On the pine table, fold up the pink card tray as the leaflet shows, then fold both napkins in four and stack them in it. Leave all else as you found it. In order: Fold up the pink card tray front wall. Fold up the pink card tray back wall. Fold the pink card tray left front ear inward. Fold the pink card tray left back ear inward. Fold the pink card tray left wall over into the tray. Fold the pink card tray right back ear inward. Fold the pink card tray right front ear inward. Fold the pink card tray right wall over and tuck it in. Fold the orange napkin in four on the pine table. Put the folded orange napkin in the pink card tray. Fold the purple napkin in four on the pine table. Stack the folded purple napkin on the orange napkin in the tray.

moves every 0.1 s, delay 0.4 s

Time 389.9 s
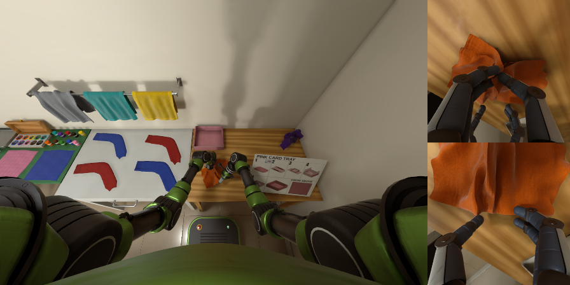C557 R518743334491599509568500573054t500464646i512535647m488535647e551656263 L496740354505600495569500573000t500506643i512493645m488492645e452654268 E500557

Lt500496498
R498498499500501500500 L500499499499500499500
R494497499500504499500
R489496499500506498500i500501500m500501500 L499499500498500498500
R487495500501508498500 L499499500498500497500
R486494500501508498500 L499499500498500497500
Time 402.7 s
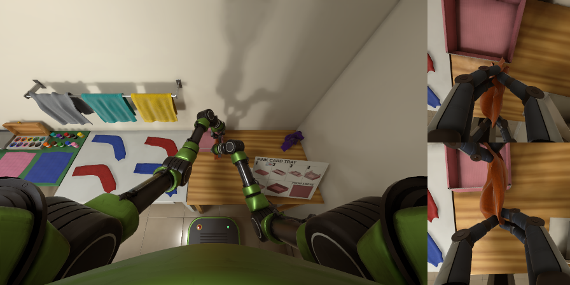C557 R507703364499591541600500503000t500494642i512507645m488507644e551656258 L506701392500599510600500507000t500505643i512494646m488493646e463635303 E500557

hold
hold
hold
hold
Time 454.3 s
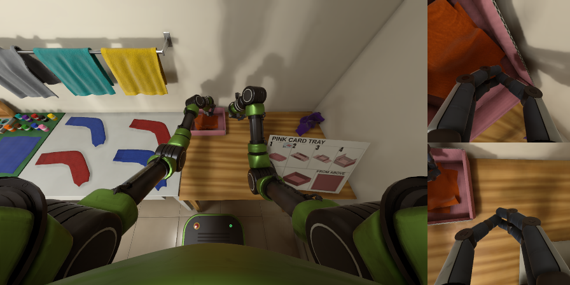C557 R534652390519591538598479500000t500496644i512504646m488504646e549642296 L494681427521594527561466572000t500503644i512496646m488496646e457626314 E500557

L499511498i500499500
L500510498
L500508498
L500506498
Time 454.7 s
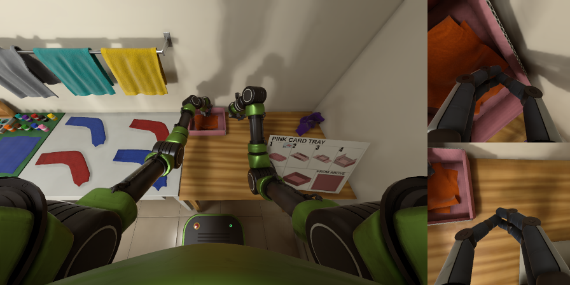C557 R534651390519591538598479500000t500496644i512504646m488504646e549642296 L491684429521594527561466572000t500503644i512496646m488496646e455624316 E500557

L500504499
L500503499
hold
Li500501500
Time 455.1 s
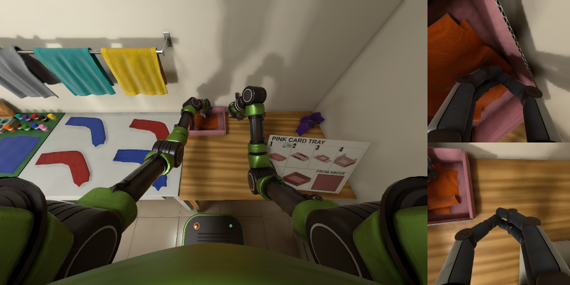C557 R534651390519591538598479500000t500496644i512504646m488504646e549642296 L491688429520594527561466572000t500503643i512495646m488496646e455624317 E500557

Lt500493497i500506498m500506498
Lt500486492i500512494m500512494
Lt500483490i500514493m500514493
hold
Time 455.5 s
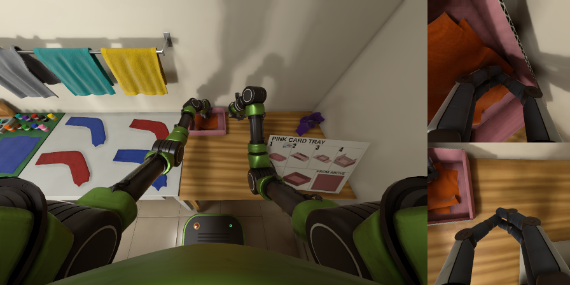C557 R534652390519591538598479500000t500496644i512504646m488504646e549642296 L491689429521594527561466572000t500502643i512497646m488497646e455623317 E500557

L500498498t500485492
L502498496
L505498494t500489494i500510495m500510495
L507499493t500495497i500505497m500506497
L508499493t500501500i500501500m500501500
L508499493t500503501i500498501m500498501
L508499493t500502501
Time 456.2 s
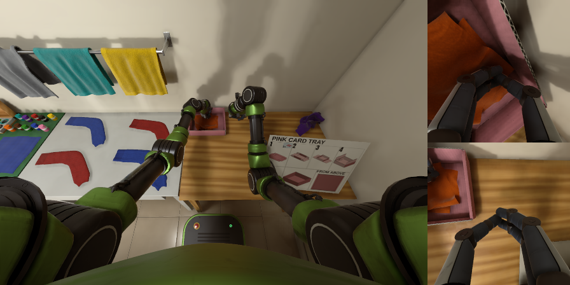C557 R534652390519591538598479500000t500496644i512504646m488504646e549642296 L491689428521594527561466572000t500500642i512498645m488498645e456624316 E500557

L508499493t500494498i500505498m500505498
L508499492t500486493i500511494m500511494
L508498493t500483491i500514493m500514493
L508499492m500514493
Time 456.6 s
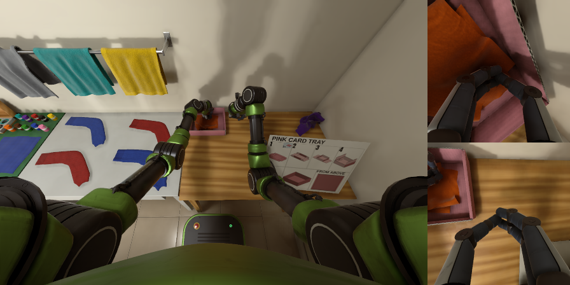C557 R534651390519591538598479500000t500496644i512504646m488504646e549642296 L494689427520594527561466572000t500503643i512496646m488496646e457626315 E500557

L508499493i500514493m500514493
L508499493
hold
hold
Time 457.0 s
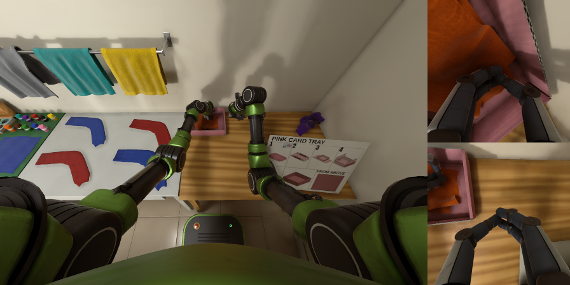C557 R534651390519591538598479500000t500496644i512504646m488504646e549642296 L496689425520594527561466572000t500499642i512497645m488497645e458628313 E500557

hold
hold
L500499498
hold
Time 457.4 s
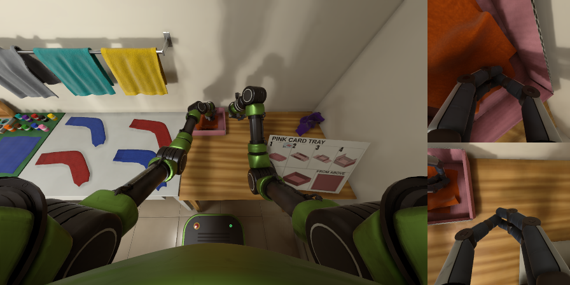C557 R534651390519591538598479500000t500496644i512504646m488504646e549642296 L498689424520594527561466572000t500499642i512498645m488498645e458629312 E500557

Lt500492496i500508496m500508496
L500497498t500499499i500503499m500503499
L499489498t500503502i500499501m500499501
L499479498t500495497i500506497m500506497
L498471497t500486493i500512494m500513494
L496467495t500484490i500515492m500515492
Rt500501500 L491465491499502502500i500514493
L486465487498503504500t500493496i500507496m500507496
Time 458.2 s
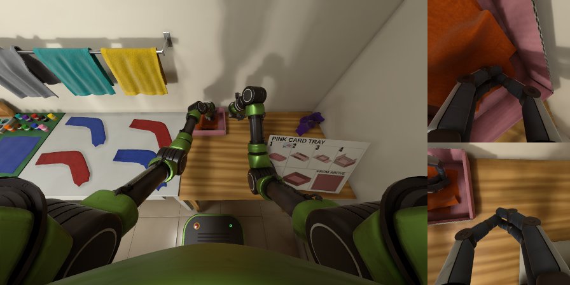C557 R534652390519591538598479500000t500496644i512504646m488504646e549642296 L498687423521594527561466572000t500501643i512496646m488496646e458630311 E500557

L477466480497504506500t500498499i500504498m500504498
L471467474497504507500t500503501i500499500m500499500
L466470468497505507500t500504501i500499500m500499500
L465474465497505508500t500503501i500499500m500499500
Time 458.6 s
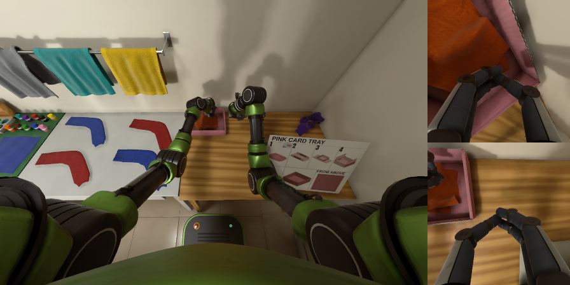C557 R534652390519591538598479500000t500496644i512504646m488504646e549642296 L497679422520594527561466572000t500499642i512498645m488498645e457631309 E500557

L465478463497505508500i500499500m500499500
L466481463497505509500t500502501
L467483462497506509500
L467485461497506509500t500503501
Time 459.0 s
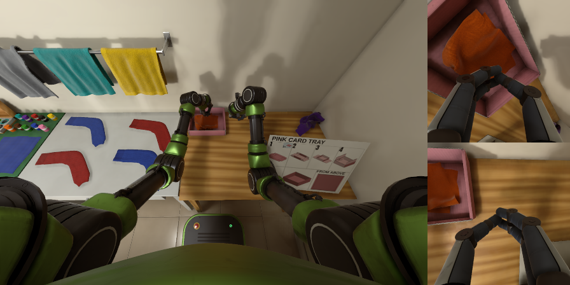C557 R534652390519591538598479500000t500496644i512504646m488504647e549642296 L488667414514596524567473569000t500502643i512496646m488496646e454636304 E500557

L468486460497506509500
L469488459496506509500
L470490460497505509500i500499501m500499501
L471492461497505508500
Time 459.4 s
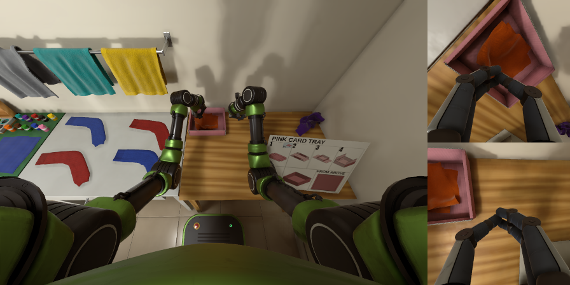C557 R534652390519591538598479500000t500496644i512504646m488504647e549642296 L477661402507598520573481566000t500502643i512496646m488496646e450641298 E500557

L474494463497504507500
L476495465497504507500m500498500
L479496468497504506500i500498500
L482498473498503505500
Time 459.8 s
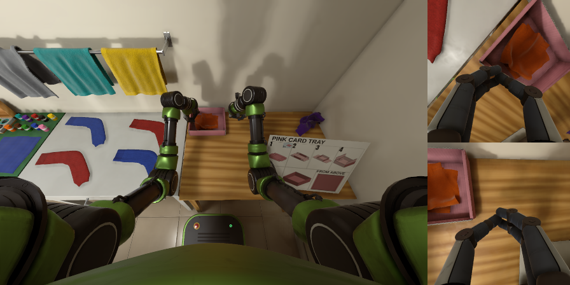C557 R534651390519591538598479500000t500496644i512504646m488504647e549642296 L467658390498598517578490562000t500502643i512496646m488496646e448645292 E500557

L488499482
L494499490499501502500t500503501
hold
L500499498
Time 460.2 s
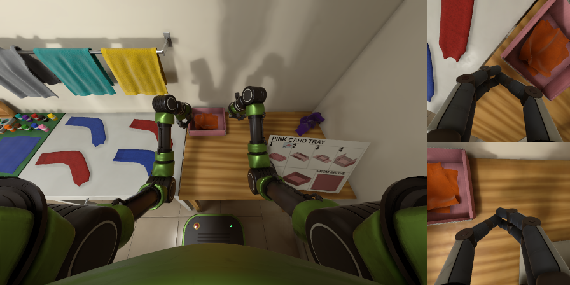C557 R534651390519591538598479500000t500496644i512504646m488504647e549642296 L459656379492599515581498558000t500502643i512496646m488496646e446648287 E500557

hold
hold
L503500503501499499500
L507500509501499498500t500493496i500507497m500506497
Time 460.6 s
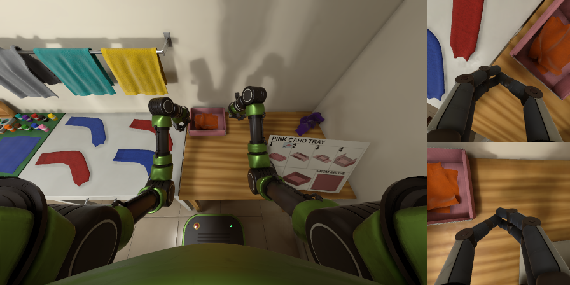C557 R534651390519591538598479500000t500496644i512504646m488504647e549642296 L457656376490598514582500557000t500504643i512494646m488495646e446648285 E500557

L512501516501498496500t500485491i500512494m500512494
L516502521502497495500t500484490i500514493m500514493
L519504525502496494500t500491496i500508497m500508497
L521505528502496493500t500499500i500502500m500502500
L523506531503496493500t500504503i500497502m500497502
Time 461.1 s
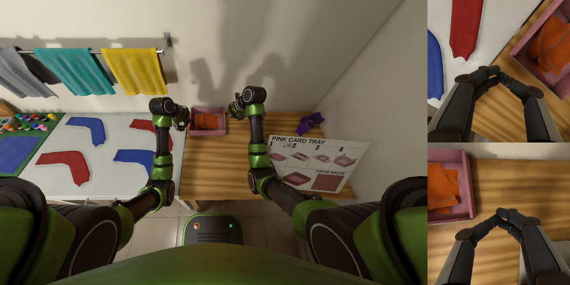C557 R534651390519591538598479500000t500496644i512504646m488504647e549642296 L458656378491599515582499558000t500503642i512495646m488495645e446648287 E500557

L524508532503495492500i500498501m500498501
L524509534503495492500
L525510535503494491500
L525511537503494491500t500501500
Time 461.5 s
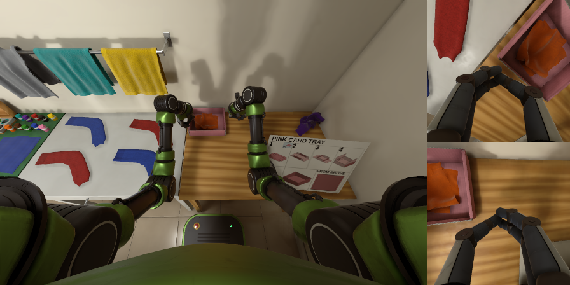C557 R534652390519591538598479500000t500496644i512504646m488504647e549642296 L463658384496599516580494560000t500502642i512496645m488496645e447646290 E500557

L525513537503494491500
L525513539503495492500
L525514539504495492500i500501500m500501500
Ri500499500 L525515541504496493500
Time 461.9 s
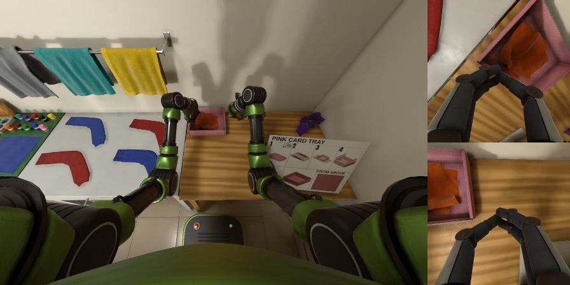C557 R534651390519591538598479500000t500496644i512504646m488504647e549642296 L472661397505598518574484565000t500504643i512494646m488494646e449642296 E500557

L526517543504496493500t500500501
L524518542503496494500
Ri500498499 L522520539503496494500t500499500
L517521531503496495500t500499500
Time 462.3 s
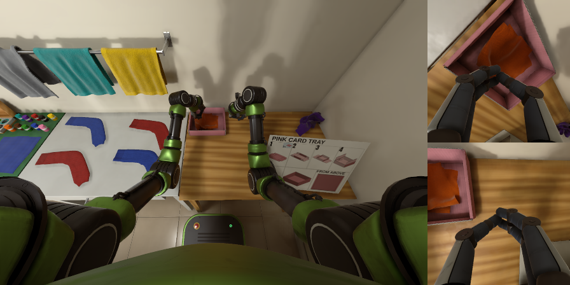C557 R534652390519591538598479500000t500496644i512504646m488504647e549642296 L480666410512597521569476569000t500504643i512495647m488495646e451637303 E500557

L513522522503496495500i500501499m500501499
L509525514
L505527508m500502499
L502529504t500499500i500502500
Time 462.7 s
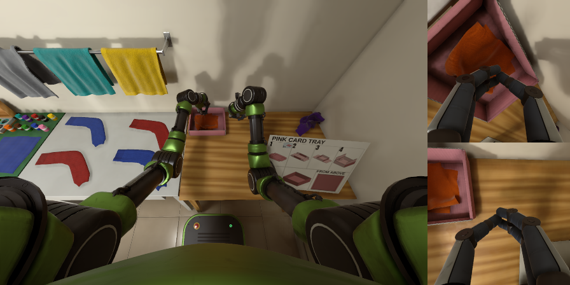C557 R534652390519591538598479500000t500496644i512504647m488504647e549642296 L488672423518595525564470571000t500504644i512495647m488495647e454629312 E500557

L501528502
L500523501
L500516499i500502499
L500510499
